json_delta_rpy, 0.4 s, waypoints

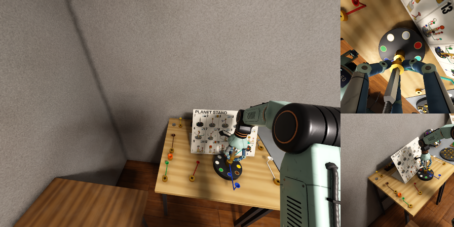R 503 -74 115, -18 2 -98, 40 -91 -9, 28, tips 0 -22 145, 19 10 145, -19 10 146. Base. Camera 58 221 733, 79 10 -61, 12 -99 0

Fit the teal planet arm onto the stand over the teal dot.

{"arm": {"position": {"x": 3.5, "y": -0.5, "z": -8.8}, "rotation": {"roll": 0.9, "pitch": 16.0, "yaw": 0.1}, "grip": 0.09, "thumb": {"thumb_x": 0.0, "thumb_y": 6.7, "thumb_z": -2.8}, "index": {"index_x": -6.3, "index_y": -3.9, "index_z": -2.6}, "middle": {"middle_x": 7.2, "middle_y": -3.5, "middle_z": -2.9}}, "base": {"forward": -0.2, "left": 0.0, "turn_left": 0.0}}
